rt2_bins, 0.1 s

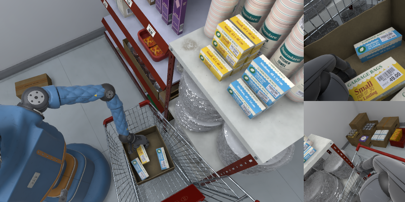R 508 -56 1325, 0 88 -48, 91 -19 -36, 96, tips 17 -13 122, 29 106 123, 6 107 125, -18 107 121. L 505 291 511, -5 -25 -97, -78 -60 19, 48, tips 17 -10 123, 26 -75 125, 6 -75 124, -15 -75 121. Camera 690 -6 1948, -13 41 -90, 97 26 -2

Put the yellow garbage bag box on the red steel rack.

0 128 128 128 128 128 128 0 128 128 128 128 128 128 128 128 128 128 128 128 128 128 146 128 128 128 167 128 128 128 128 128 128 128 128 128 128 128 128
